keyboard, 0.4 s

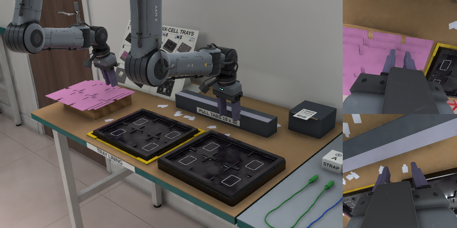R 157 663 1382, 8 99 6, 61 0 -79, 54. L -285 631 1682, 14 98 15, 71 0 -70, 24. Base. Camera 732, -3 42 90, 100 7 0

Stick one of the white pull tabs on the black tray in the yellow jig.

R> a4 f30 s17 i1 e2 l1 x27
